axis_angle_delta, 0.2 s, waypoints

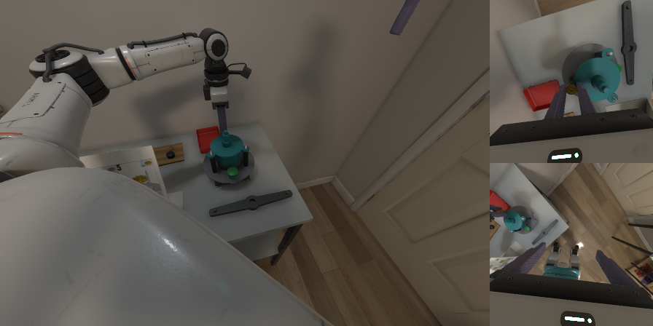R 439 -31 1335, 0 0 -100, 0 -100 0, 128. L 495 393 1000, 0 0 -100, -72 -69 0, 27. Base. Head 35 48. Camera 135 45 1364, 55 38 -74, 57 -82 0

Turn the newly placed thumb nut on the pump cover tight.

right position: 0.0 0.0 0.0
left position: -0.1 0.1 0.0; rotation: 0.00 0.00 -1.00 30.0; gripper: 1.4
base: 0.0 0.0 0.0
head: -0.1 0.0
